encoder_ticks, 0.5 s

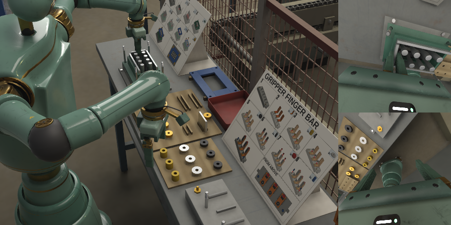R joints 121 49 -105 104 -109 109 -152, 472 -245 220, 0 -1 -100, -17 -99 1, 110. L joints 117 104 -112 118 121 -109 74, 305 504 100, -1 -2 -100, 41 -91 1, 7. Torso joints 329. Base. Camera 607 -1144 1041, -8 79 -61, 100 9 -2
3423,2603,851,3231,804,3286,319,110,3374,3235,776,3388,3421,804,2891,7,329,0,0,2048

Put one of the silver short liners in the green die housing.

3423,2601,851,3229,804,3286,319,110,3367,3231,760,3384,3399,831,2877,0,329,0,0,2048
